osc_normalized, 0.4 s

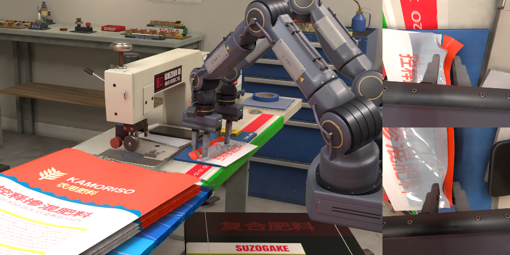R 503 -159 23, 4 0 -100, 100 -8 4, 23. L 519 -8 23, 4 0 -100, 100 -9 4, 22. Base. Camera -116 1579 586, 37 -89 -28, -92 -39 2

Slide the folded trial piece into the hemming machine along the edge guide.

[0.012, -0.001, -0.001, 0.000, 0.000, 0.000, 0.60, 0.007, -0.002, -0.001, 0.000, 0.000, 0.000, 0.61, 0.000, 0.000, 0.000]
